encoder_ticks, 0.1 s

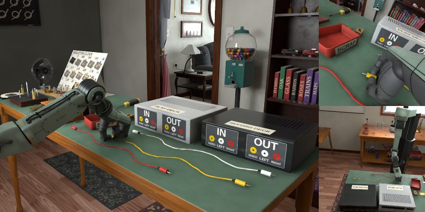R joints -39 -8 122 17 -78 0, 346 337 -3, -19 18 -97, 69 72 0, 0, tips 22 43 128, 25 67 130, 8 52 83, -13 49 74. Torso joints 640. Base. Camera 567 -685 405, -4 97 -26, 100 4 -1
1602,1956,3435,2238,1160,2044,0,22,43,128,25,67,130,8,52,83,-13,49,74,640,0,0,2048

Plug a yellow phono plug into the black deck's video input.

1602,1956,3434,2238,1160,2044,0,24,53,124,26,58,126,8,52,79,-13,50,71,640,0,0,2048
